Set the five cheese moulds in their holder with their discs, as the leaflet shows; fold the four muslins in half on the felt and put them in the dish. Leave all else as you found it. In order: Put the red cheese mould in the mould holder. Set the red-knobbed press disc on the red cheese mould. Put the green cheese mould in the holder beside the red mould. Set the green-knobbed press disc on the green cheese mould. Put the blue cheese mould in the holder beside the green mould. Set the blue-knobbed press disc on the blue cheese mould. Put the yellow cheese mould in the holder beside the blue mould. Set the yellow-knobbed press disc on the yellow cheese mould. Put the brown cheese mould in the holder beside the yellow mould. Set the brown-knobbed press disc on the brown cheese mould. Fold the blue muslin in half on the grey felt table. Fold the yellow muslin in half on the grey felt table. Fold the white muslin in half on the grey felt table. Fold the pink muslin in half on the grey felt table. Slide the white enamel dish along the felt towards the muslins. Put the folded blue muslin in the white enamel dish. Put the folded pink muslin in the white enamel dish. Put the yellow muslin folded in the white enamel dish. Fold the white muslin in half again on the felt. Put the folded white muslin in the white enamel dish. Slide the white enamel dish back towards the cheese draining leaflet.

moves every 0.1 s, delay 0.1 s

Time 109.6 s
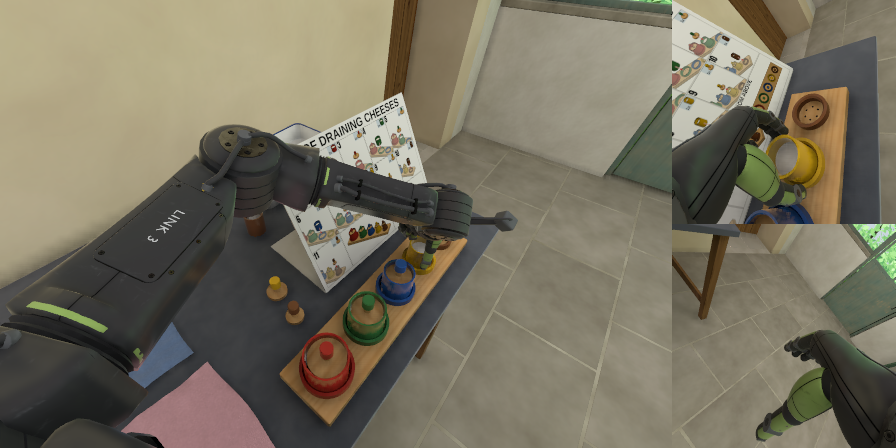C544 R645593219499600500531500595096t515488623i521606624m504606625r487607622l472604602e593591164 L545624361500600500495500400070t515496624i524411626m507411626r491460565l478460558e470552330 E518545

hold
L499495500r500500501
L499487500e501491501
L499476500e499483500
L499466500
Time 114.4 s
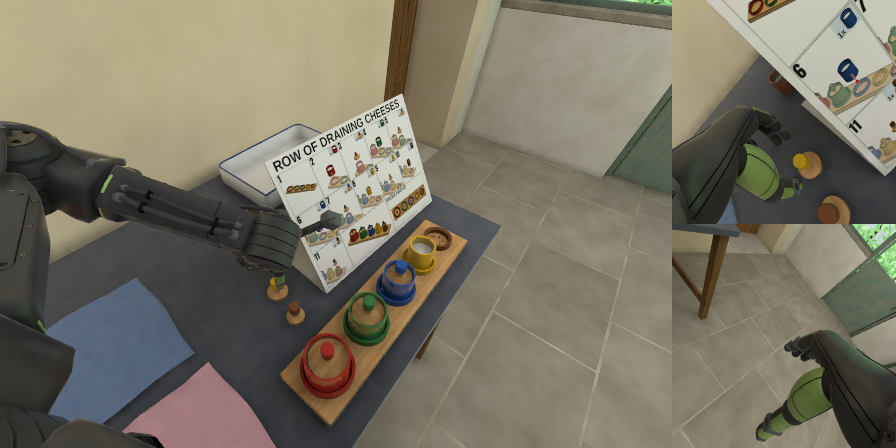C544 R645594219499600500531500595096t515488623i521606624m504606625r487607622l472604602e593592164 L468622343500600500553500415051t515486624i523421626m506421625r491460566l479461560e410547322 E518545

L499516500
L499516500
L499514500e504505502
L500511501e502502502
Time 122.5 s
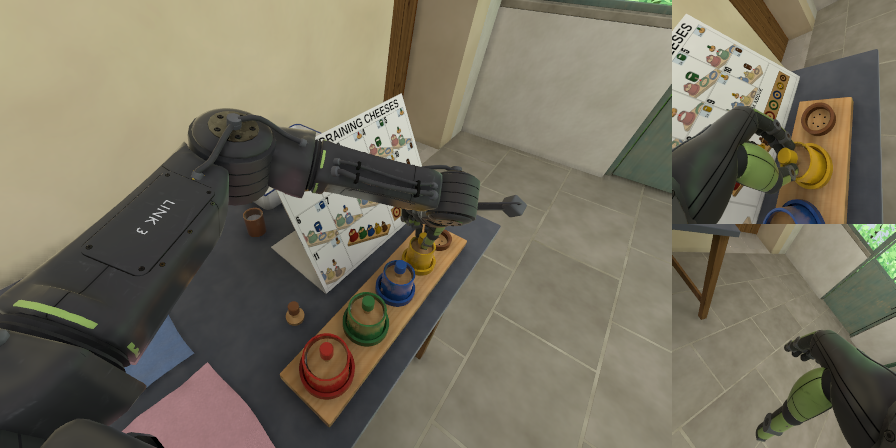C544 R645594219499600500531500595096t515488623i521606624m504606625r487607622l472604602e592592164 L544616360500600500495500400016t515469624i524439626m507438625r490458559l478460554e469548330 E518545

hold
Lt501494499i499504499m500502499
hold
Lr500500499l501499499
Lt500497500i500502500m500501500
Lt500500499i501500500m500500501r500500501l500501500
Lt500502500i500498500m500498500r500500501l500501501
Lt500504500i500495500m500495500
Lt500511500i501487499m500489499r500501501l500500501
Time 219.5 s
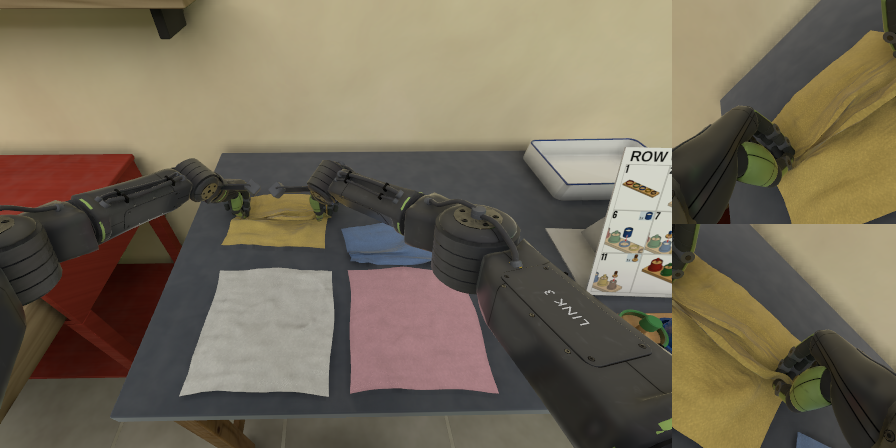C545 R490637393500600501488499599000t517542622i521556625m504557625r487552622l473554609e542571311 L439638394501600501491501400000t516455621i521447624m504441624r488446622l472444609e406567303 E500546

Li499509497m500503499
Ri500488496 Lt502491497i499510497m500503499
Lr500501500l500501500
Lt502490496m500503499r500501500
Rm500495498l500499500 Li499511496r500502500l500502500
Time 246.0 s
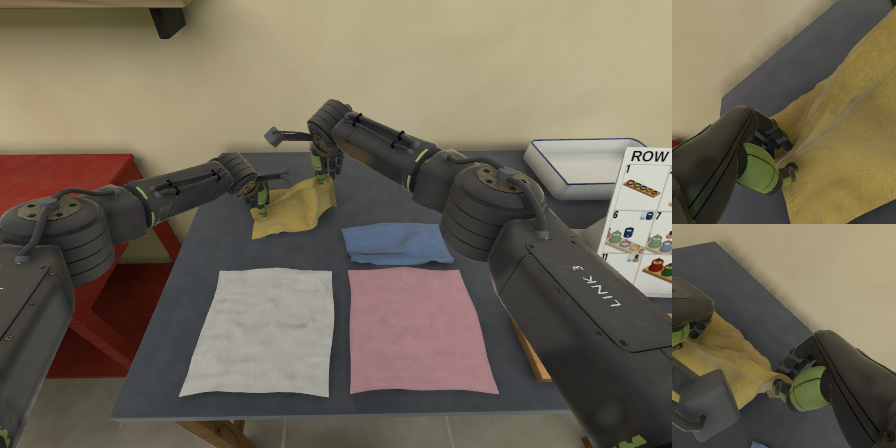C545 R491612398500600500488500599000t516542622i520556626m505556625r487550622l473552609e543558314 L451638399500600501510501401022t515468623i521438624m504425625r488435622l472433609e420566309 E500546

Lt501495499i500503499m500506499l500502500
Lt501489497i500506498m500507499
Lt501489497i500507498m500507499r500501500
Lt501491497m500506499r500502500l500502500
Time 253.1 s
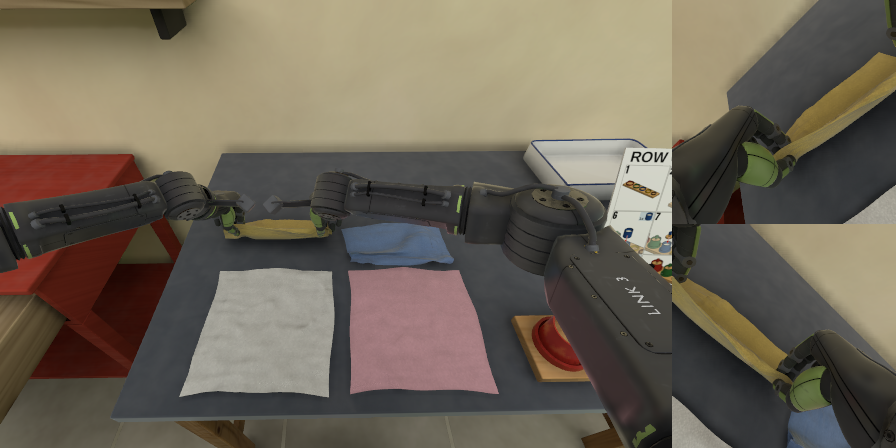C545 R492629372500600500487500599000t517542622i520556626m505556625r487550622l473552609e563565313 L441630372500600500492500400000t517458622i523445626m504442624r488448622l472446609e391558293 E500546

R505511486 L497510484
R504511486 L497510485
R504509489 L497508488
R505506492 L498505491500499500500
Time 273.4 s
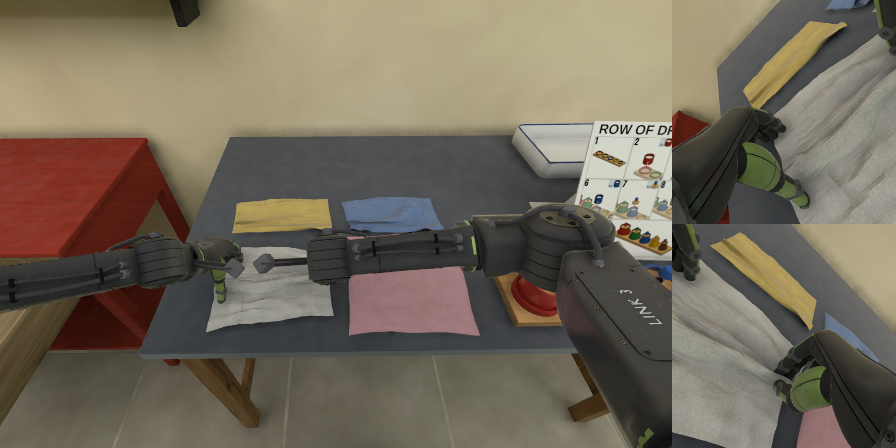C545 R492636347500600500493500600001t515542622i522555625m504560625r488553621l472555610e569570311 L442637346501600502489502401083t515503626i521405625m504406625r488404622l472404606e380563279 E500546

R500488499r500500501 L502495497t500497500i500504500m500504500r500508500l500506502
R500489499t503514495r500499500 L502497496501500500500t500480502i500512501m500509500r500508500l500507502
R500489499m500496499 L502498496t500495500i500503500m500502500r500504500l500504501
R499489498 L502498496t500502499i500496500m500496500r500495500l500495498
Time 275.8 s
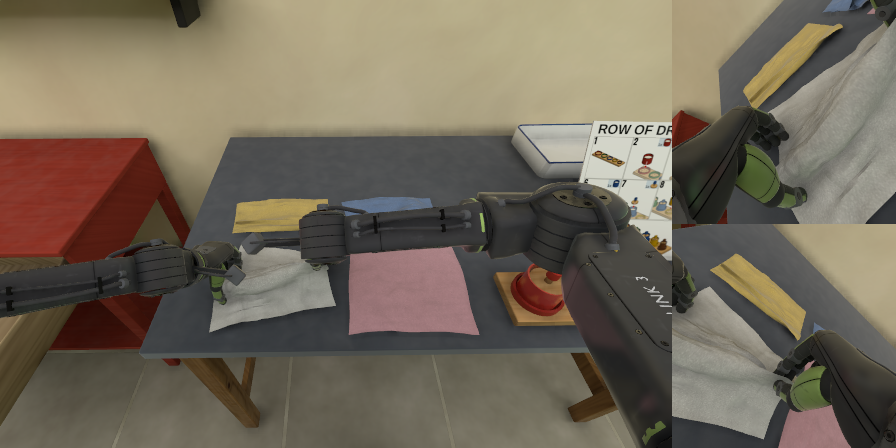C545 R490623346500600500493500600001t515541623i521555626m504559625r488550622l473553609e569563314 L442638345501600504490504401063t514499624i521421625m504422625r488421622l472423609e379563279 E500546

Lt501484500i500501500m500498499r500502500l500500501
Lt501481500i500501500m500498500l500500501
L500503500502500500500r500501500l500501500
L500503500t502484500m500502500l500501499
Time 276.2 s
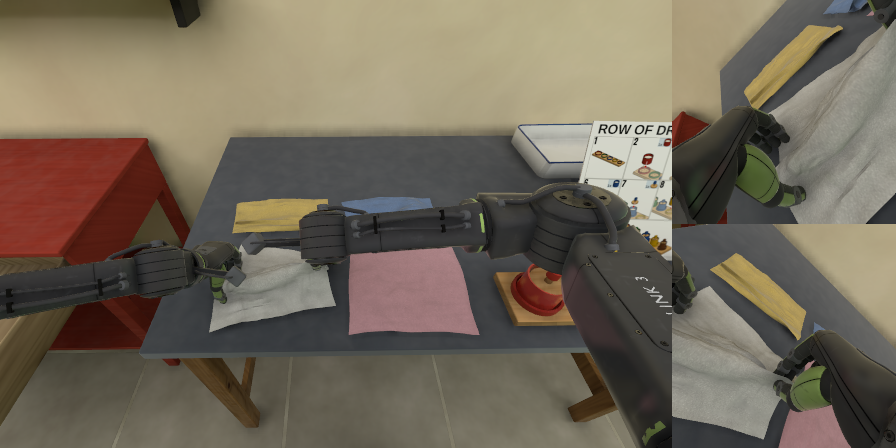C545 R490624346500600500493500600001t515541623i521555626m504559625r488550622l473553609e569564314 L443638345501600505489505401058t514497624i521425625m504422625r488425622l472423610e379563279 E500546

Lt502484500i500502500m500502500r500502500l500502499
Lt502484500m500502500
Lr500502500
Lt502483500i500501500m500501500l500501500
Li500501500m500501500r500501500
Lm500501500r500501500l500501500
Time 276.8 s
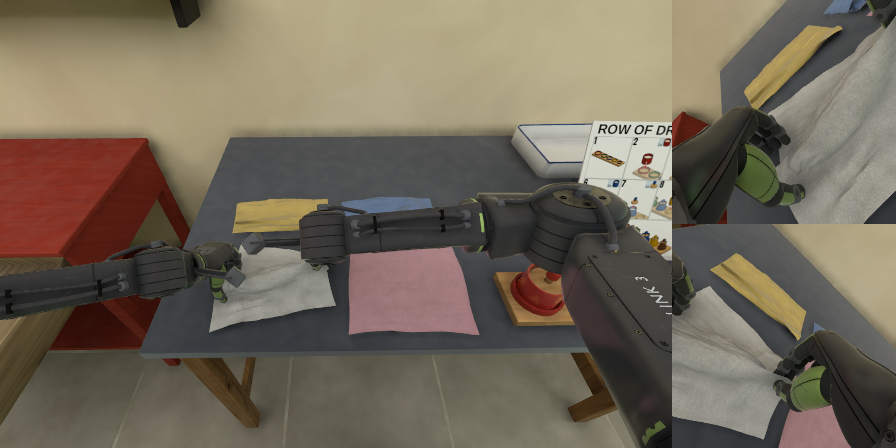C545 R490624346500600500493500600001t515541623i521555626m504559625r488550622l473553609e568564314 L443638345501600505489505401054t513495624i521427625m504425625r488428622l472425609e379564279 E500546

Li500501500m500501500
Lt502484500i500501500m500501500r500501500l500501500
Li500502500m500502500r500502500l500502500
Lt502484500
Lt502484499
Lt502484499i500501500m500501500r500501500l500501500
Lt502484499m500501500r500501500l500501500
Lt502484499i500502500m500502500r500502500l500502500
Lt502484499m500502500r500502500l501503500
Li500502500m500502500r500502500
Lt502485499i500502500m500502500r500502500l500502500
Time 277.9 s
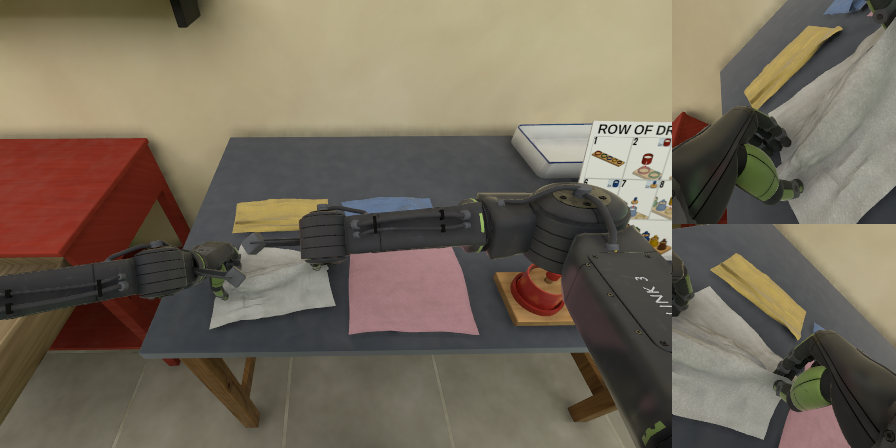C545 R490624346500600500493500600001t515541623i521555626m504559625r488550622l473553609e568564314 L443638345501600506489506401042t514488624i521432625m504430625r488432622l472430609e379564279 E500546

Lm500502500r500502500l500502500
Lt502486499i500502500m500502500r500502500l500502500
L500503501501500500500t502485499i500502500m500502500r500502500l500502500
L500503501500500500500i500503499m500502499r500502500l500502500
L501503501499500501500t502486498i500503499m500503499r500503500l500503500
L501502500499500501500m500503500
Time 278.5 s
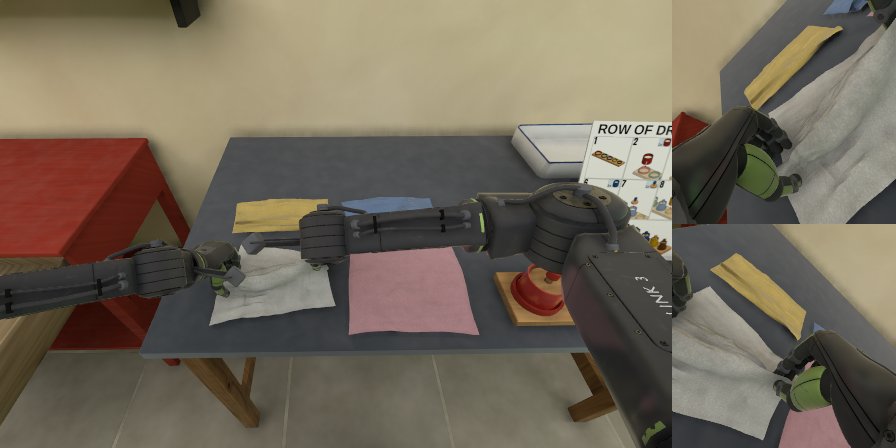C545 R490624346500600500493500600001t515541623i521555626m504559625r488550622l473553609e568564314 L442638345501600505489505401033t514482624i521435625m504433625r488435622l472434609e379563279 E500546

Lt501496500i500494501m500497501r500499500l500499500
L501501500500500500500t500499501r500493500l500493500
Li500495501
hold
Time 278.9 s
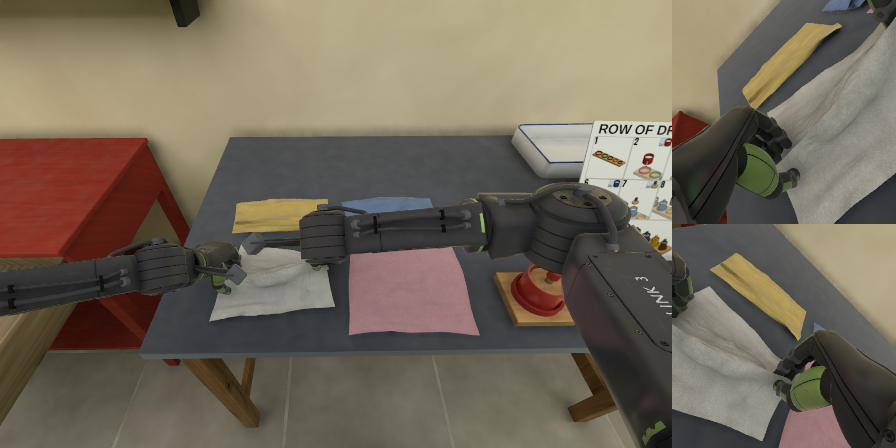C545 R490624346500600500493500600001t515541623i521555626m504559625r488550622l473553609e569564313 L443638345500600503489503401029t515476624i521432625m504432625r488435622l472433609e380563279 E500546

hold
Lt501499500
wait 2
L500500499t502511500i500488500m500488500r500489500l500489500
L500498500499500500500t502518500i500485500m500485500r500485500l501487501
L501496501t502520500m500487500r500488500l501489500
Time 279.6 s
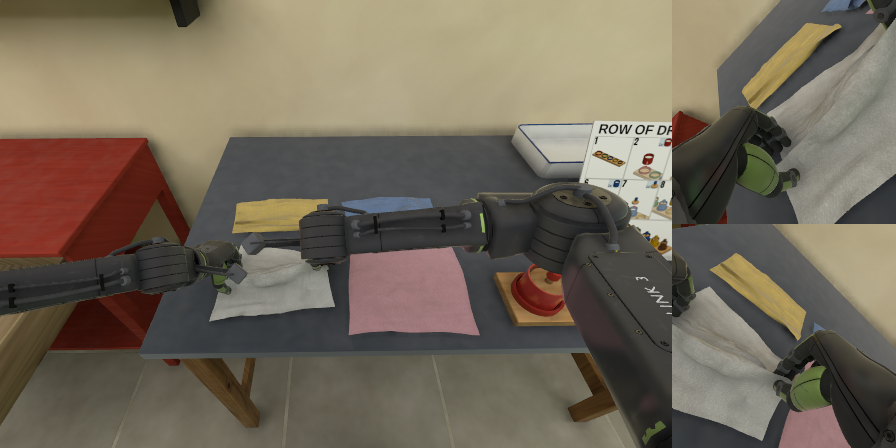C545 R490624346500600500493500600001t515541623i521555626m504559625r488550622l473553609e569563313 L443638345500600503489503401033t515477624i521429625m504429625r488428622l472426609e380563279 E500546

L502495502499500500500t501515499r500494500
L503495503t499502500l500497500
L503497504t499496500
L503498505
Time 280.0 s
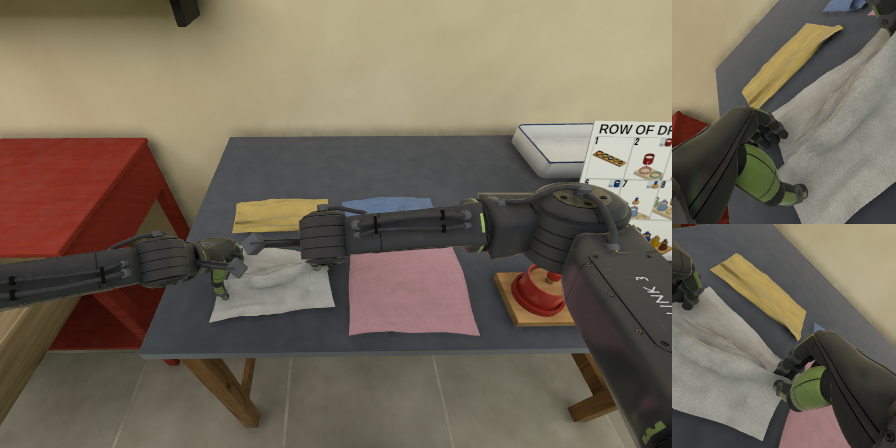C545 R491624346500600500493500600001t515541623i521555626m504559625r488550622l473553609e569563313 L443636346500600501489501401065t516496624i521416625m504416625r488416622l473415609e380562280 E500546

L503499505t499497500
L502501503500500501500
L501503500
L500504499
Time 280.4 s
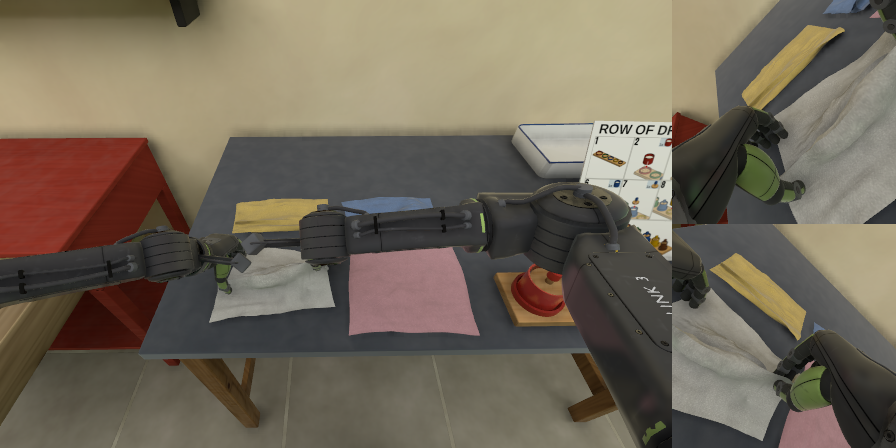C545 R491624346500600500493500600001t515541623i521555626m504559625r488550622l473553609e569563313 L444637348500600501489501401060t515491624i521416625m504416625r488416622l473413610e382563282 E500546

L501503499
R500499499 L501501499
Lt500499500
hold
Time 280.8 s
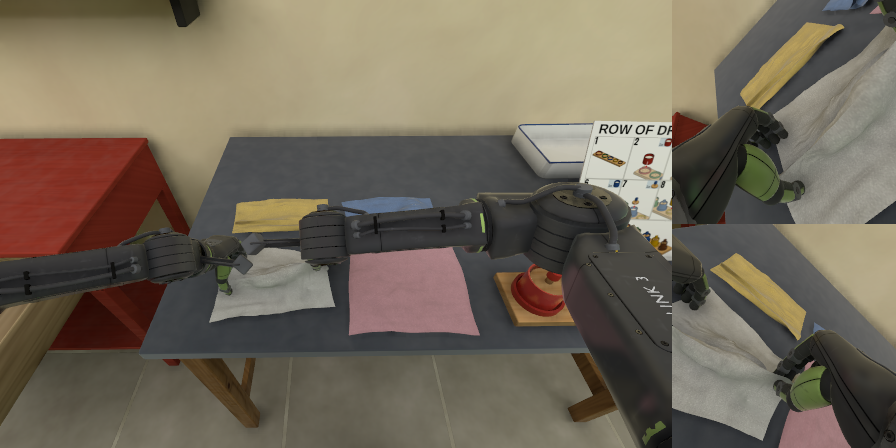C545 R490624346500600500493500600001t515541623i521555626m504559625r488550622l473553609e569563313 L444638348500600501489501401061t515491624i521416625m504416625r488416622l473413610e382563282 E500546

hold
Lt500488500i500512500m500512500r500512500l500511500
hold
Lt500488500i500512500m500512500r500512499l500509499
Lt501501500i500505500m500505500l500502499
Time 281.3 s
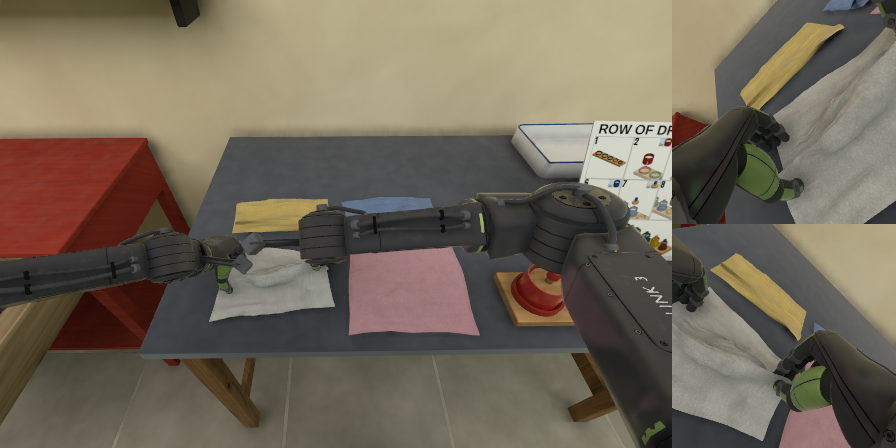C545 R490624346500600500493500600001t515541623i521555626m504559625r488550622l473553609e568564313 L444638348500600501489501401048t514487625i521425625m504423625r488424622l473422610e382563282 E500546

Lt501499500i500501500m500501500r500505500l500506500
Lt501494499i500502499m500501499r500504500l500507500
Lt501488499i500504499m500502499
Li500505499m500503499r500502500
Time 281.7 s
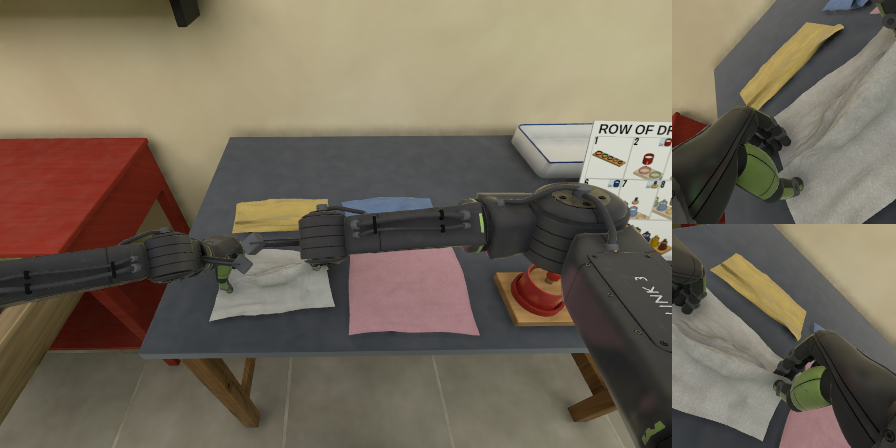C545 R490624346500600500493500600001t515541623i521555626m504559625r488550622l473553609e568564313 L444638348500600501489501401043t514487624i521430625m504428625r488432622l473429609e382563282 E500546

Lt501488499r500502500l500501500
Lt501490499i500503500m500503500r500503500l500502500
Lt501491499i500503500m500503500r500503500l500503500
Lt501491499i500503500m500503500r500503500l500503500
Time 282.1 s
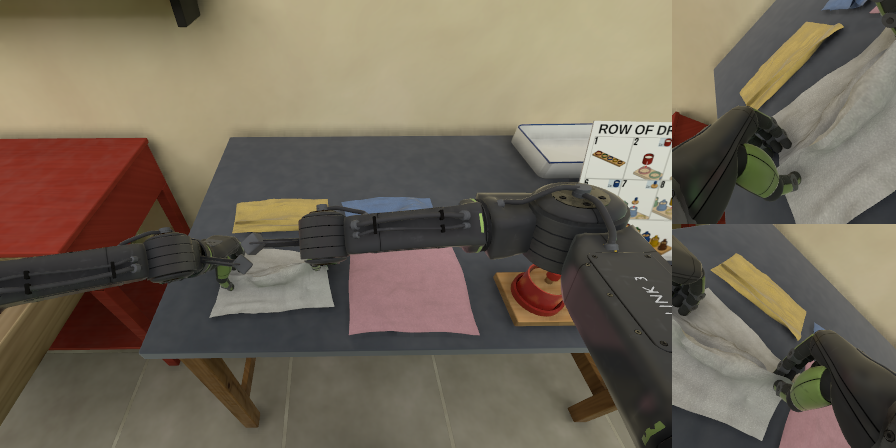C545 R490624346500600500493500600001t515541623i521555626m504559625r488550622l473553609e568564313 L444638348500600500489500401032t515480624i521435624m504431624r488435622l473432609e382563282 E500546

Lt501491499i500503500m500503500r500503500l500503500
Lt501493499m500503500r500503500l500503500
Lt501496499r500503500l500503500
L501499499500500500500i500502500m500502500r500503500l500503500
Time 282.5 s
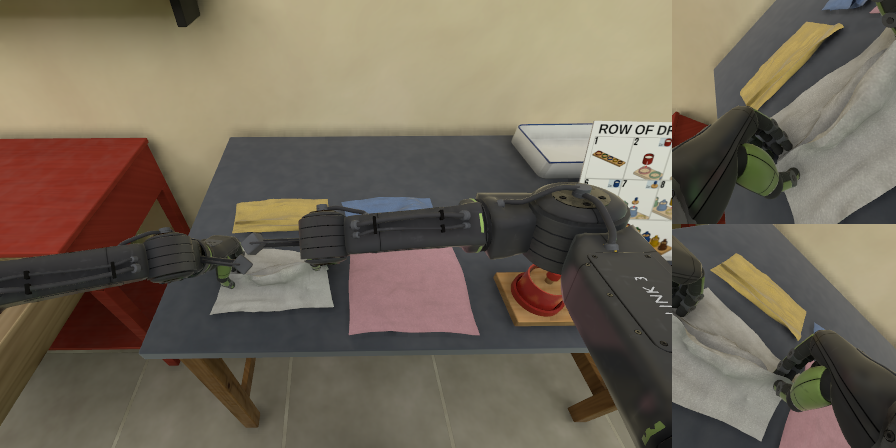C545 R490624346500600500493500600001t515541623i521555626m504559625r488550622l473553609e568564313 L444638348500600500489500401023t515474624i521438624m504435624r488438622l472436609e382563282 E500546

Lt500497500
Lr500502500l500502500
Lt500498500i500502500m500502500l500502500
Lt500497500i500502500r500502500l500502500
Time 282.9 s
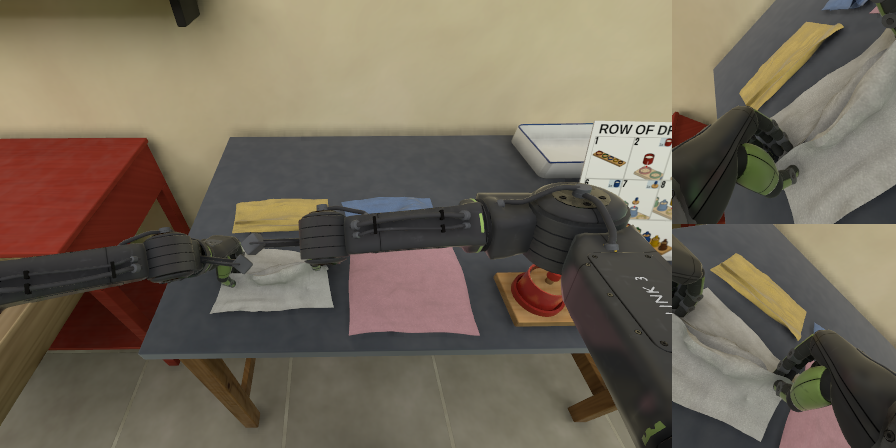C545 R490624346500600500493500600001t515541623i521555626m504559625r488550622l473553609e568563313 L444638348500600500489500401019t515472623i521440624m504437624r488441622l472439609e382563282 E500546

Lt500498500l500502500
Lt500499500r500502500l500502500
Lm500501501r500502500l500502500
Lt500501500
Lt500498500i500502500m500502500
Lt501491498i500505499m500504499r500501500l500501500
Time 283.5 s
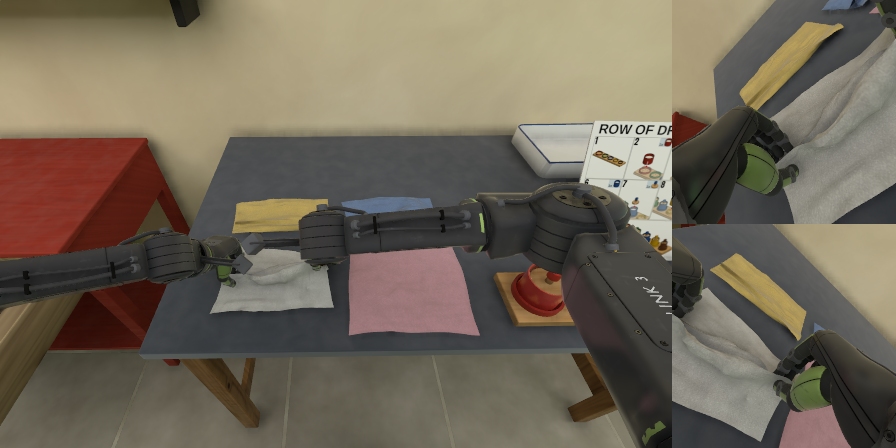C545 R490624346500600500493500600001t515541623i521555626m504559625r488550622l473553609e568563313 L444638348500600500489500401016t515471624i521441624m504439625r488445622l472443609e382563282 E500546

Lt501484495i500509497m500505498
Lt501482494i500509497m500506498r500502500l500502500
Lt501488496m500504499
hold
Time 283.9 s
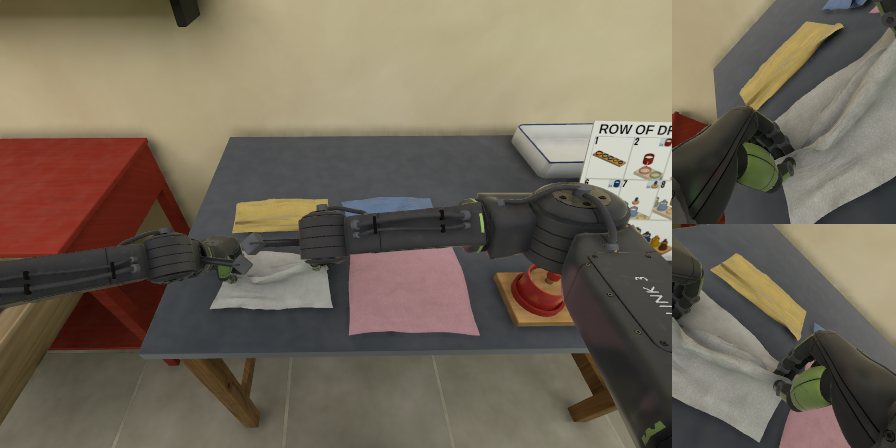C545 R490624346500600500493500600001t515541623i521555626m504559625r488550622l473553609e569563313 L444638348500600500489500401001t516462621i521447623m504445623r488446622l472445609e382563282 E500546

Lt501490497i499507498m500503500r500502500l500502500
Lt501489496
Li499508498m500504499r500503500l500502500
Lt501488496i499509498m500504499l501502500
Lt501487496m500504499r500502500
Li500509497m500504499r500502500l500502500
Lt501485495i500510496m501505498r500502500l500502500
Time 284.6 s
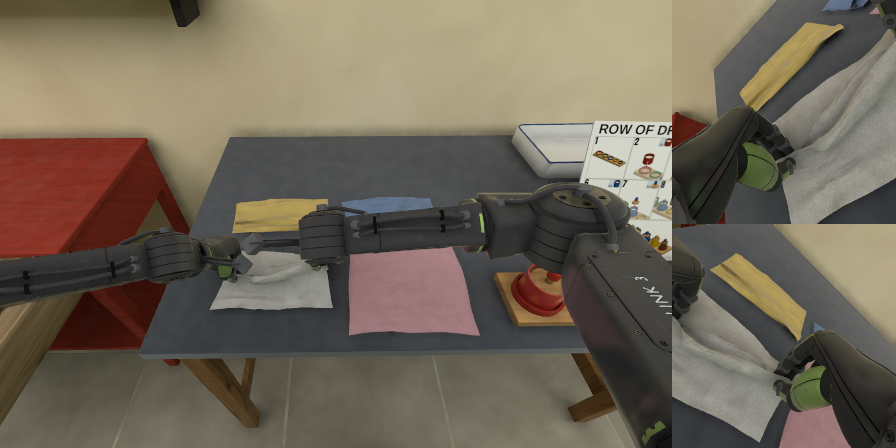C545 R490624346500600500493500600001t515541623i521555626m504559625r488550622l473553609e568563313 L444638348500600501489500401000t516462622i520447625m504447624r488450622l473448609e382563282 E500546

L500501499i500511496r500502500l500502500
Lr500502500
Lt501484494m500505498l500501500
Ll500501500
Lm500506498
hold
Li498511496
Lt501483494
hold
Li499512496
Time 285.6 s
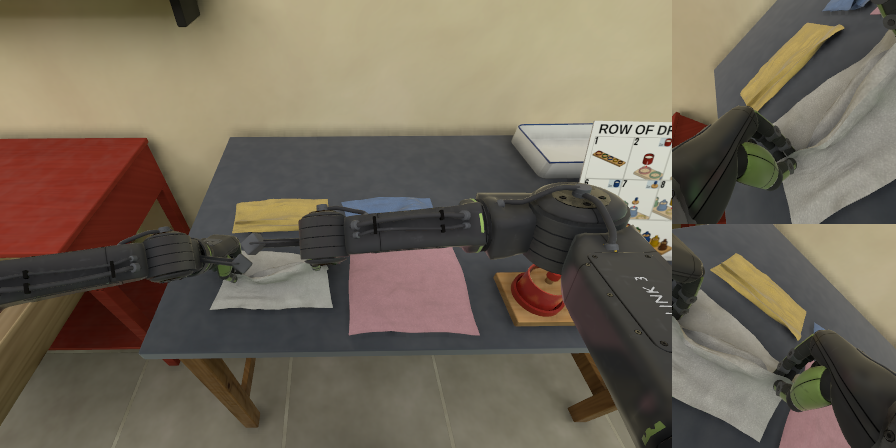C545 R490624346500600500493500600001t515541623i521555626m504559625r488550622l473553609e568564313 L444638348500600501489501401000t516463623i521448626m504448625r488453622l472451609e382563282 E500546

Li499512495m500506497
L500501498t501482493
L500498498
L500495498
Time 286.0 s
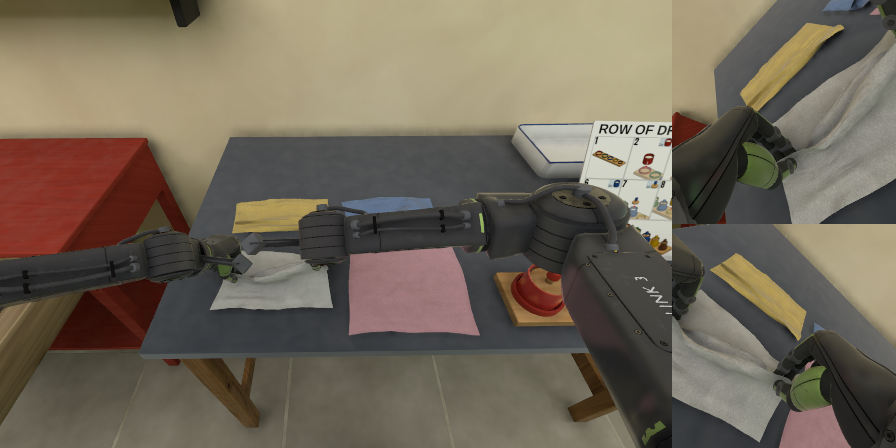C545 R490624346500600500493500600001t515541623i521555626m504559625r488550622l473553609e568563313 L444638348500600500489500401000t516462623i522448626m504448625r488453622l472451609e382563282 E500546

L500491497i498513495
L499487497
L499486497500501500500
L499486498500502500500
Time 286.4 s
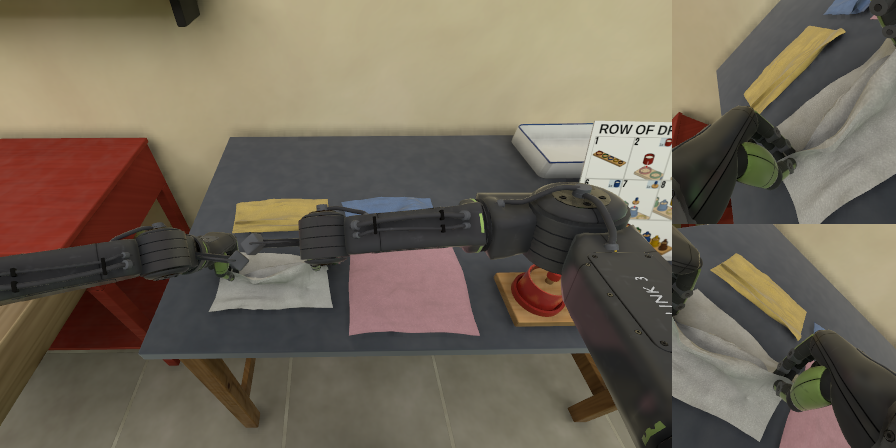C545 R490624346500600500493500600001t515541623i521555626m504559625r488550622l473553609e568563313 L443634347500600500489500401000t516462623i521448626m504449625r488453622l472451609e381562281 E500546

L499486497500502500500
L498486498500502500500
L498487498500502500500
L499488497500502500500
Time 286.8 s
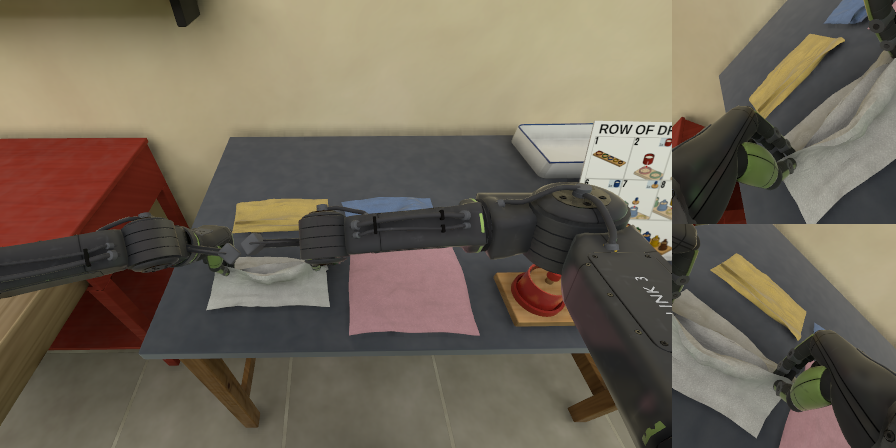C545 R490624346500600500493500600001t515541623i521555626m504559625r488550622l473553609e569563313 L442628346500600500486500401000t516462623i521448626m504449625r488453622l472451609e379559279 E500546

L499490497
L499493498
L500496499
hold
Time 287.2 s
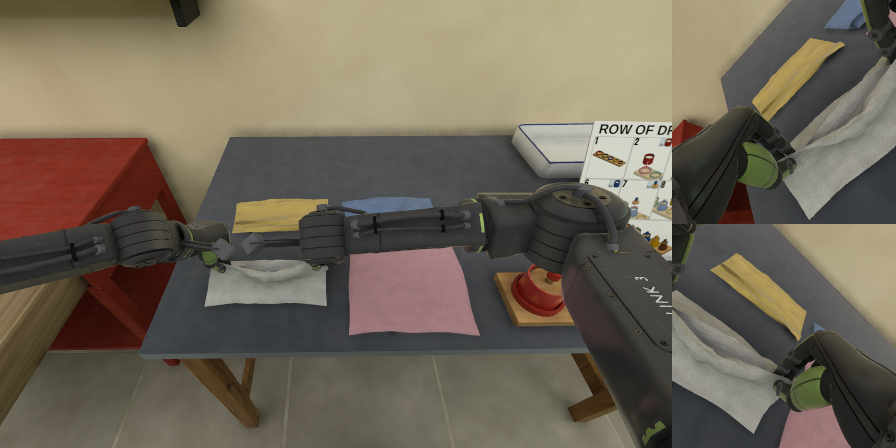C545 R490624346500600500493500600001t515541623i521555626m504559625r488550622l473553609e569563313 L441625346500600500484500401000t516462623i521448626m504449625r488453622l472451609e378557277 E500546

hold
hold
hold
hold
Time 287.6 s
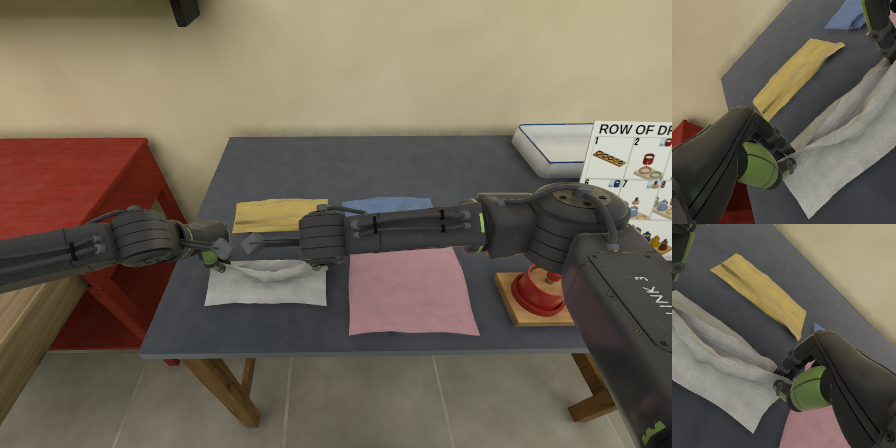C545 R490624346500600500493500600001t515541623i521555626m504559625r488550622l473553609e569563313 L441625346500600500484500401000t516462623i521448626m504449625r488453622l472451609e378557277 E500546

R501495499 L501495499
R501491499500499500500 L500491498
R502487498500498500500 L500486498
R503485496500498500500 L500483497500499501500
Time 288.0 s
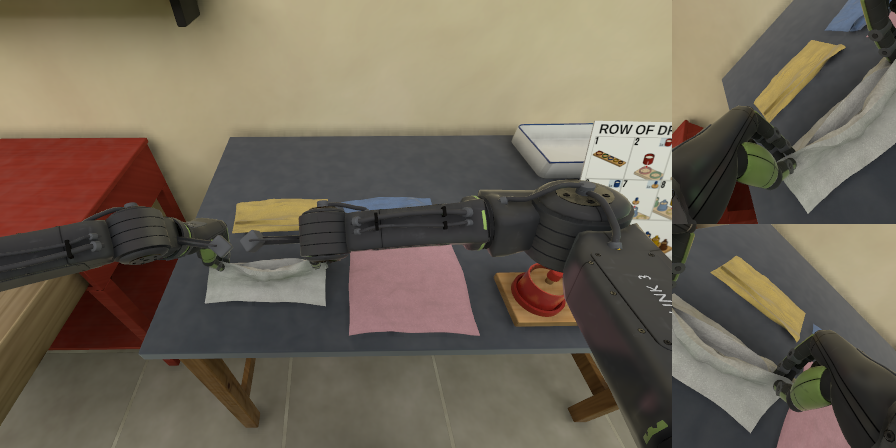C545 R490621346500600500492500600001t515541623i521555626m504559625r488550622l473553609e569563313 L441623345500600500485500401000t516462623i521448626m504449625r488453622l472451609e378557277 E500546

R503483495500498500500 L500482495
R502483494500498500500 L500483494500499500500
R502484491500498500500 L500483492e495490494
R502486488 L500485489
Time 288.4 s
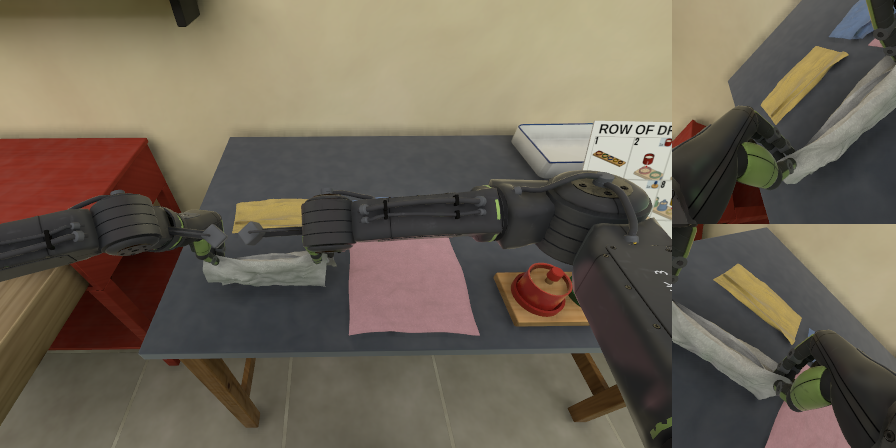C545 R491615344500600500489500599001t515541623i521555626m504559625r488550622l473553609e571559313 L441616344500600500486500401000t516462623i521448626m504449625r488453622l472451609e376554275 E500546

R503491487 L500490486
R502496486e501496500 L501495485
R502499485e500497500 L500498485
R501499484500499500500e500499500 L500499484
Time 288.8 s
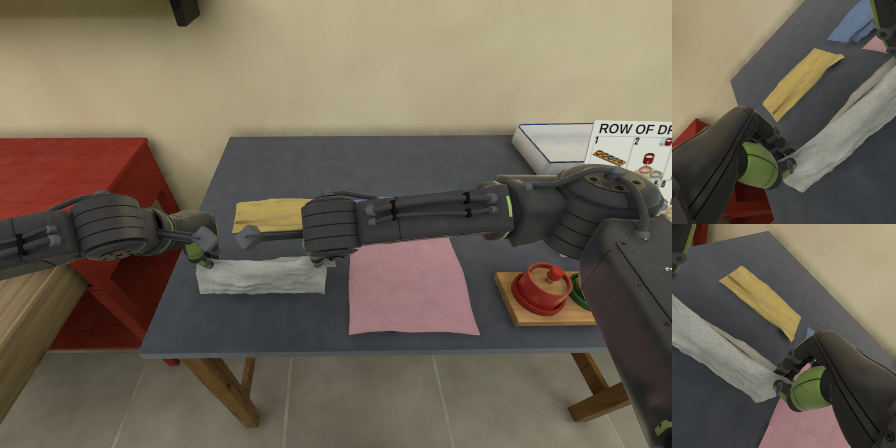C545 R492612339500600500488500599001t515541623i521555626m504559625r488550622l473553609e572558313 L441612338500600501486501401000t516462623i521448626m504449625r488453622l472451609e375552272 E500546

R501500485 L501500485
R501499488 L501499488
L501499493
R501499498
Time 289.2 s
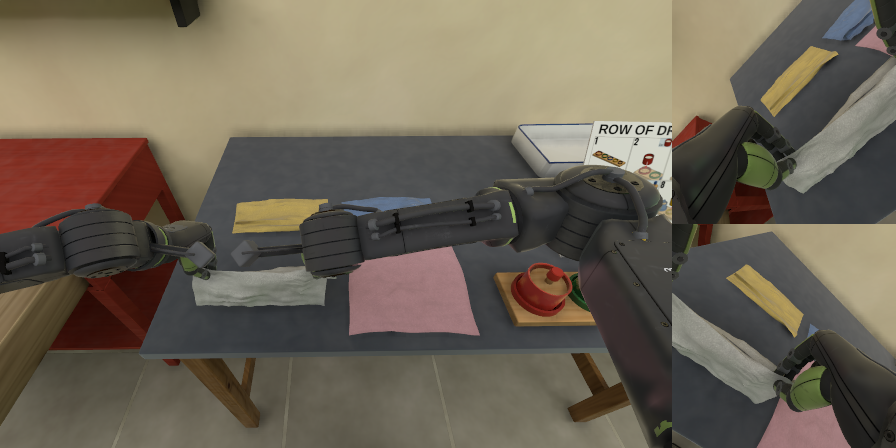C545 R491612333500600500488500599001t515541623i522555626m504559625r488550622l473553609e572558313 L441613333500600500486500401000t516462623i521448626m504449625r488453622l472451609e373552269 E500546

hold
hold
hold
hold
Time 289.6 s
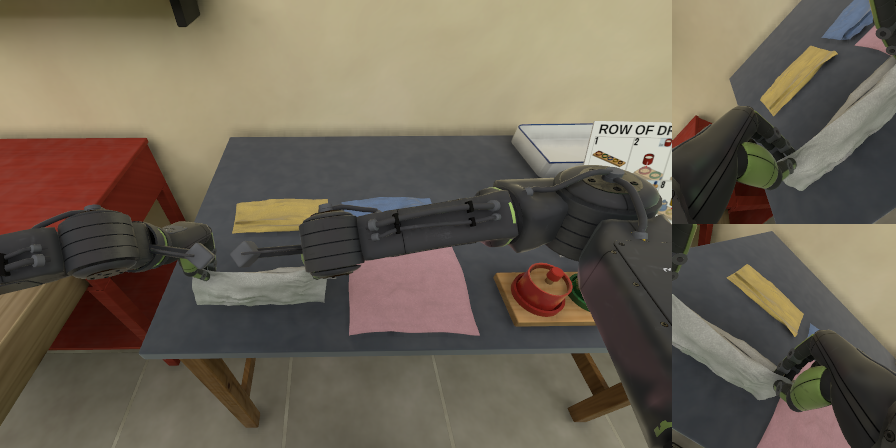C545 R491612333500600500488500599001t515541623i522555626m504559625r488550622l473553609e572558313 L441613333500600500486500401000t516462623i521448626m504449625r488453622l472451609e373552268 E500546

hold
hold
hold
hold
